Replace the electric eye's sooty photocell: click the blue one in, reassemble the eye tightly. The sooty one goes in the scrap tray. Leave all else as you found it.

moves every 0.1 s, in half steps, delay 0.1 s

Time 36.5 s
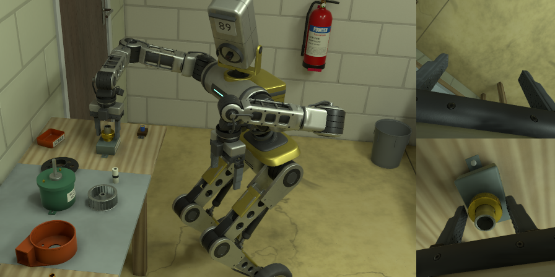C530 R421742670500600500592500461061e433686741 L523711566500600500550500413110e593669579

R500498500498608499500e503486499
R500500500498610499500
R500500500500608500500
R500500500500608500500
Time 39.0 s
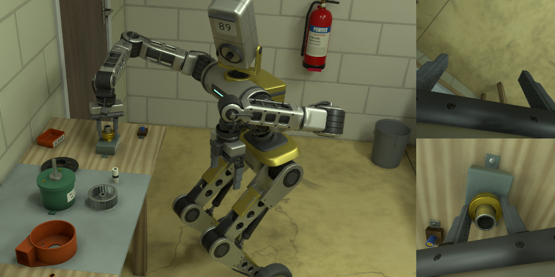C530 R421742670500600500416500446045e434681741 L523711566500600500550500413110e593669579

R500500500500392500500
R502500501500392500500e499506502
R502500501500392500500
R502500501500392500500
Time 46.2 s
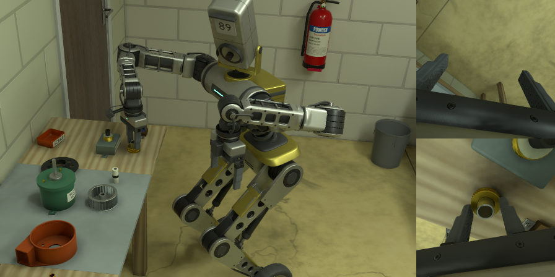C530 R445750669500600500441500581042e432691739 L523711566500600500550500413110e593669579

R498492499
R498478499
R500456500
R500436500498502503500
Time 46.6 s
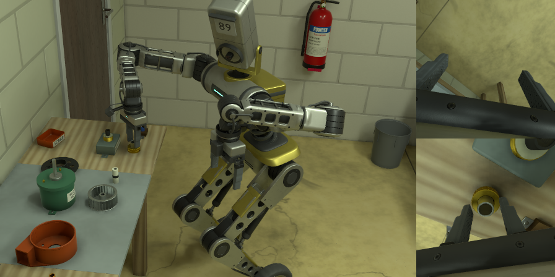C530 R445743668500600500442500581042e433689740 L523711566500600500550500413110e593669579

R488422499494508508500
R470420501491514513500e510458517
R444436503489518519500
R418466507487522523500
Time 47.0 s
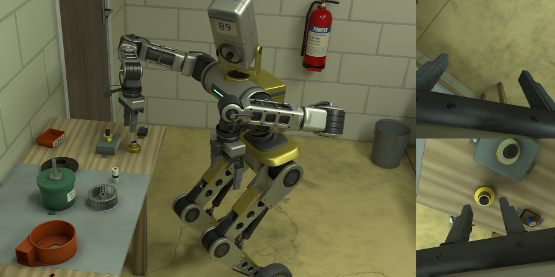C530 R438729669490599494449500586042e434681743 L523711566500600500550500413110e593670579

R411494507487522523500
R425514507491518520500
R451528505494512515500
R474540502
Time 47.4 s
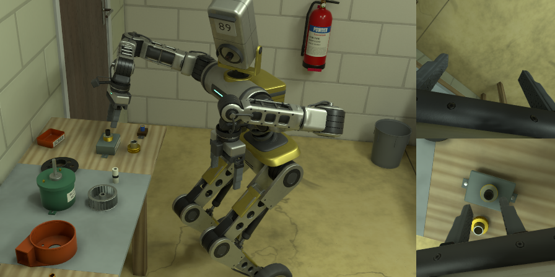C530 R423731670475596489461500592042e435683748 L523711566500600500550500413110e593669579

R490544500
R497538501499500502500
R502526501
hold
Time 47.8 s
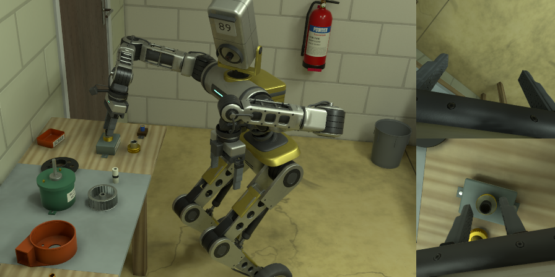C530 R421739670473596489462500592042e434687749 L523711566500600500550500413110e593669579

hold
hold
R500500500500500500460
R500500500500500500460
R501500498500500500460
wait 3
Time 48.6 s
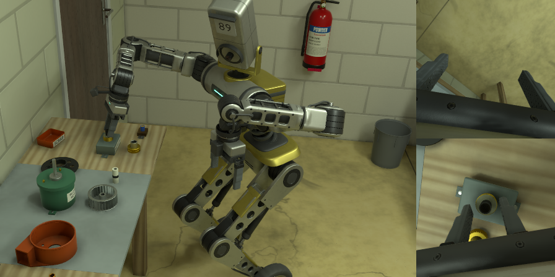C530 R422739670473596489462500592037e434687748 L523711566500600500550500413110e593669579

R500500500500500500479
hold
R500494500e502490501
R498480499
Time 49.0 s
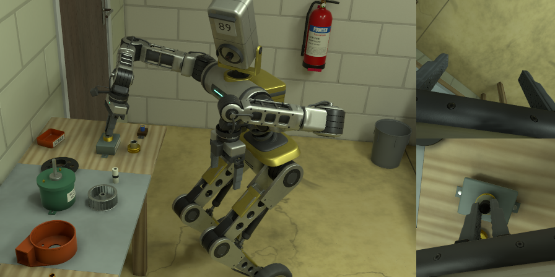C530 R422739670473596489462500592016e434687749 L523711566500600500550500413110e593669579

R498464499
R500460500
R489464502
R471464504
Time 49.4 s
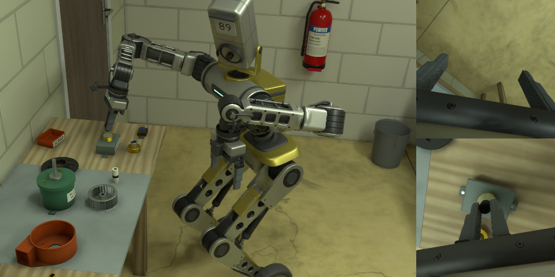C530 R421732670473596489462500592016e435683748 L523711566500600500550500413110e593669579

R443476510
R414496512
R399510514
R394514513e497508491
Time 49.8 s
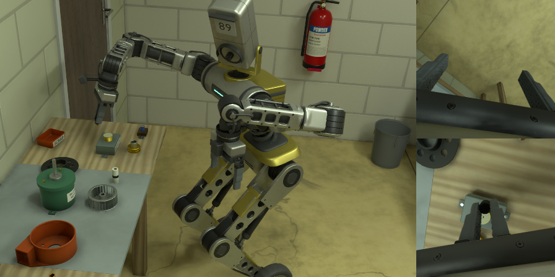C530 R407728672474596489462500592016e434685749 L523711566500600500550500413110e593669579

R394514513
R396518514
R399526514
R404532513
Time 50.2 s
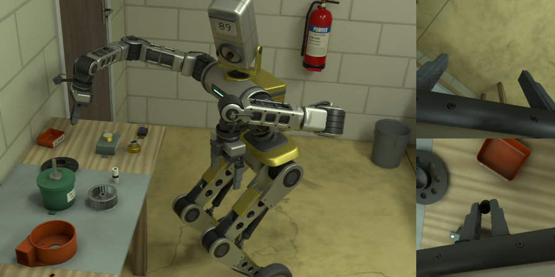C530 R384732675474596489462500592016e433687743 L523711566500600500550500413110e593669579

R424532509
R448526506
R469516503
hold
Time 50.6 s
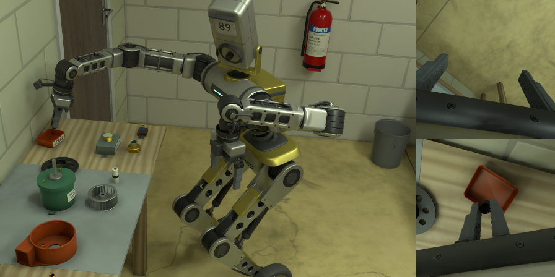C530 R370738677474596489462500592016e432691737 L523711566500600500550500413110e593669579

R497502501
hold
hold
R501514498
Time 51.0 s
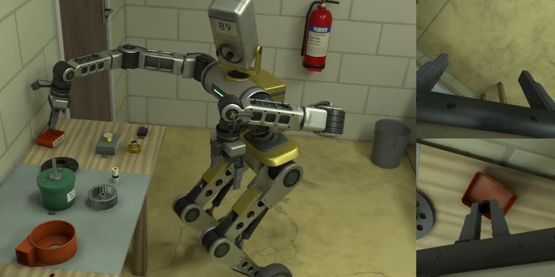C530 R369739677473596489462500592016e432691737 L523711566500600500550500413110e593669579

R501530498
R500542500
R500542500
R500538500e498508499
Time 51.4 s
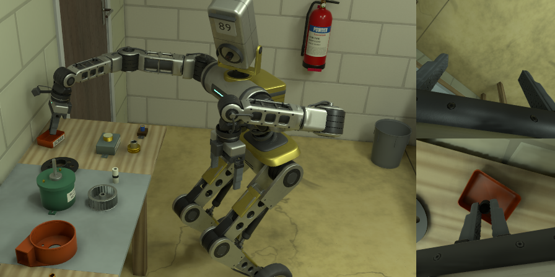C530 R369746677473596489462500592016e432695737 L523711566500600500550500413110e593669579

R500528500e498506499
R500512500
hold
R500500500
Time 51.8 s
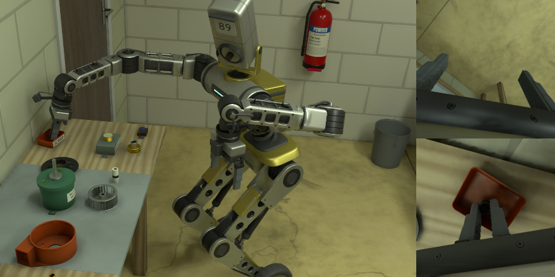C530 R369750677473596489462500592016e432696737 L523711566500600500550500413110e593669579

hold
R500500500500500500517
hold
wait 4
R500498500
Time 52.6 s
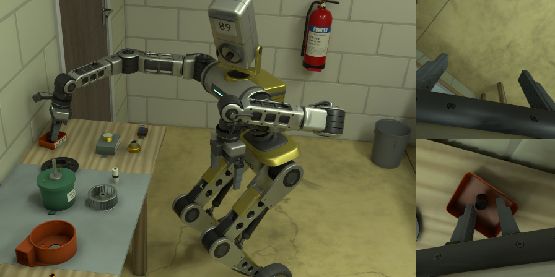C530 R369750677473596489462500592033e432696737 L523711566500600500550500413110e593669579

R500486500
R500466500
R504442501501500498500
R514428505501502498500
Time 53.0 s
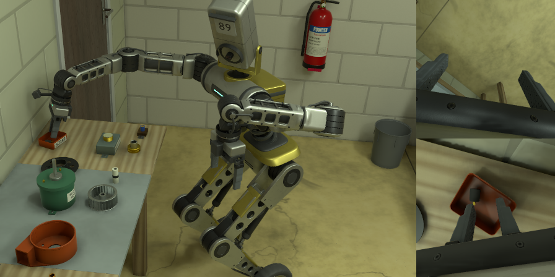C530 R369743677474596489462500592033e432693737 L523711566500600500550500413110e593669579

R544440513502508497500
R576464523503514492503e507472553
R595486528502516489500
R602500531503518488500
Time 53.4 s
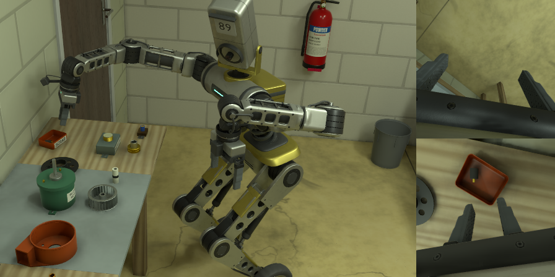C530 R383734681477597492469500595036e434687747 L523711566500600500550500413110e593669579

R604508532503518488500
R604508532503518488503
R604508532503518488500e515494546
R603506529503518488500
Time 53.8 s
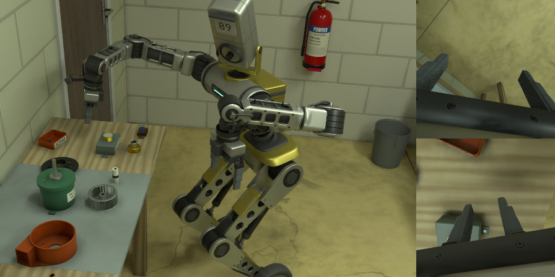C530 R406735688484599497482500598039e436687758 L523711566500600500550500413110e593669579

R605506527502518487500
R605506530501518488503
R605508530501518488500
R603506529502516487500
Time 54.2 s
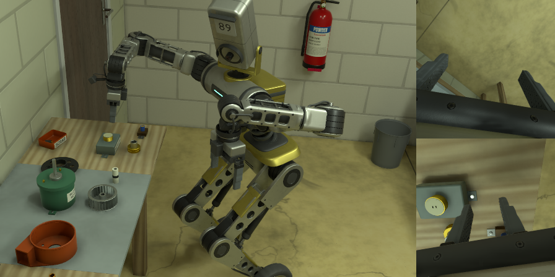C530 R428736694491600500495500600042e439688766 L523711566500600500550500413110e593669579

R600506527500516486500e514498526
R591506526501516488500
R570506518498512492500
R547504513499508494500
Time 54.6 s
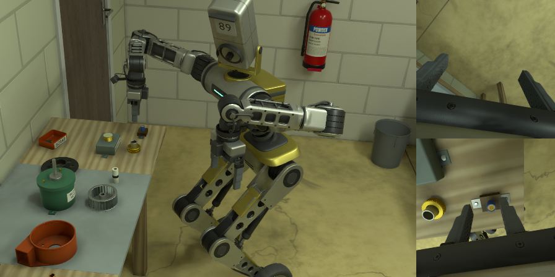C530 R448737700498600500507501600042e442688771 L523711566500600500550500413110e593669579

R524502507501504496500
hold
hold
hold
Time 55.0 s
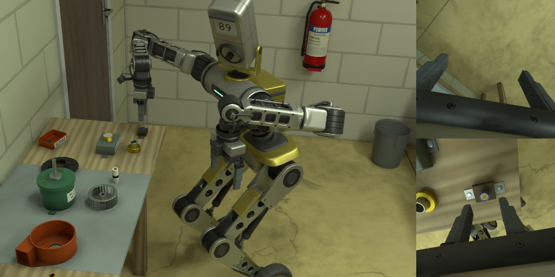C530 R449738701500600500508500600042e442688772 L523711566500600500550500413110e593669579

R501514498500500500497
R499530497500500500494
R499542497
R499548497
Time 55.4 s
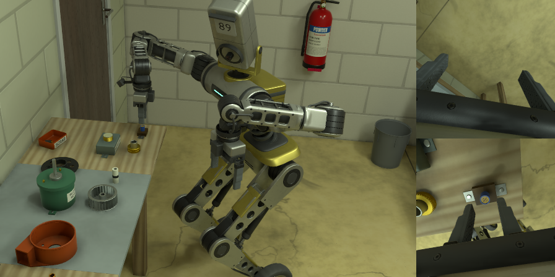C530 R449743700500600500508500600036e442690772 L523711566500600500550500413110e593669579

R501544498
R500534500
R500518500
R500506500
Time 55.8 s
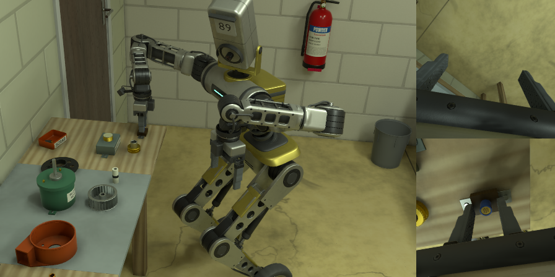C530 R450750700500600500508500600036e441693771 L523711566500600500550500413110e593669579

hold
hold
R500500500500500500464
hold
hold
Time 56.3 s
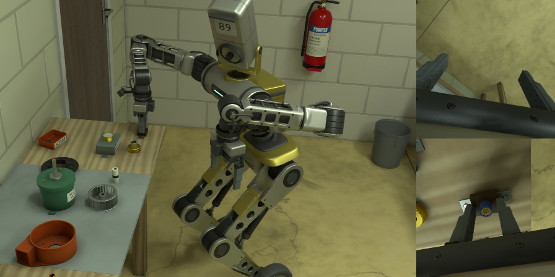C530 R450750700500600500508500600016e441693771 L523711566500600500550500413110e593669579

hold
R500492500
R500480500
R500462500
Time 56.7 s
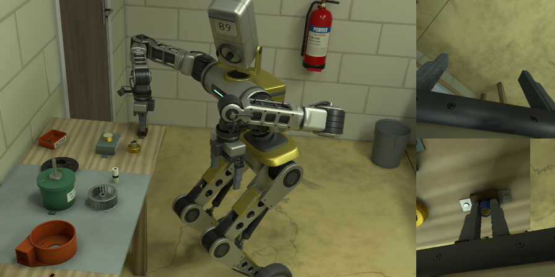C530 R449749700500600500508500600016e441692771 L523711566500600500550500413110e593669579

R500446500e503474502
R491434492e500468490
R477428477e492468476
R460442459e485472458
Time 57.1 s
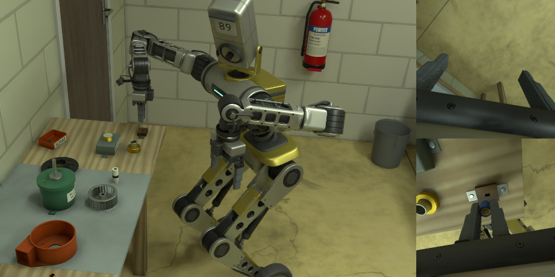C530 R446733697500600500508500600016e441687769 L523711566500600500550500413110e593669579

R444472440e477482441
R435496429e475490430
R431504424e477496427
R431504427e482498427
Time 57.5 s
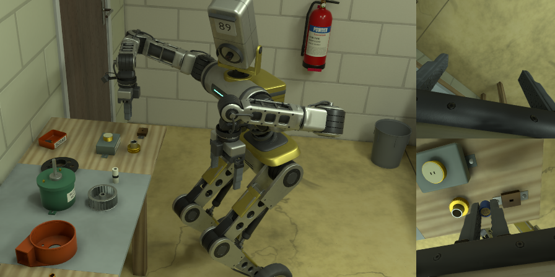C530 R434731683501600501508499600016e436684755 L523711566500600500550500413110e593669579

R435504432499498502500e486500432
R446504444e490500443
R463502463
R479502478
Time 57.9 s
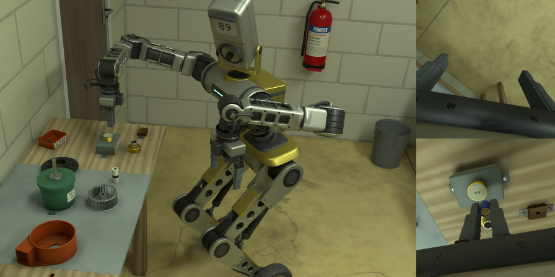C530 R422732671500600500507500600016e434683742 L523711566500600500550500413110e593669579

R490502490
hold
R498500499
hold
hold
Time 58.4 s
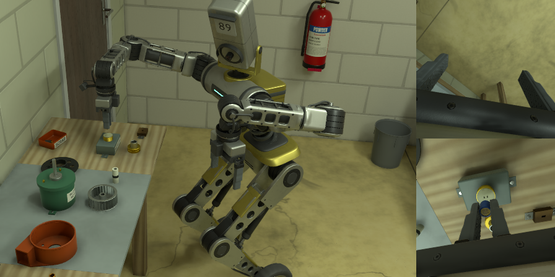C530 R421732670500600500507500600016e434684741 L523711566500600500550500413110e593669579

hold
R500514500
R500528500
R500530500500502500500
R500524500
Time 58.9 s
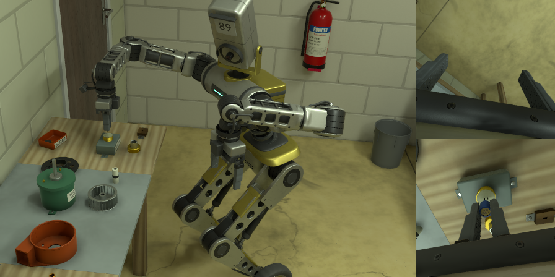C530 R421736670500600500507500600016e433686741 L523711566500600500550500413110e593669579

R502518501
R500516500
hold
hold
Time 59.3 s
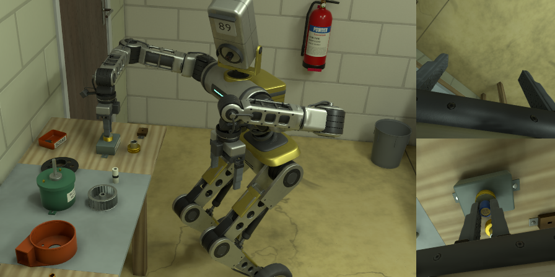C530 R422740670500600500508500600016e433687741 L523711566500600500550500413110e593669579

hold
R500508500
R500514500
R500522500
R500526500
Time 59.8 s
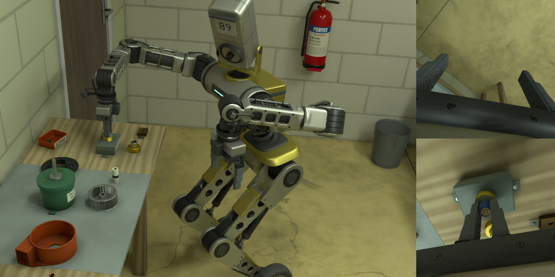C530 R422740670499600500508500600016e433687741 L523711566500600500550500413110e593669579

R498526499
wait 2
R498520499
R498512499
R498504499
R498496499
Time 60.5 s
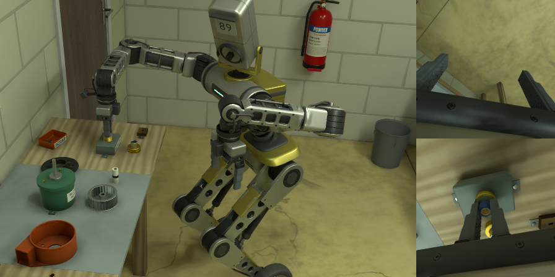C530 R422740670500600500508500600016e433688741 L523711566500600500550500413110e593670579

hold
hold
R499494497500500500526
hold
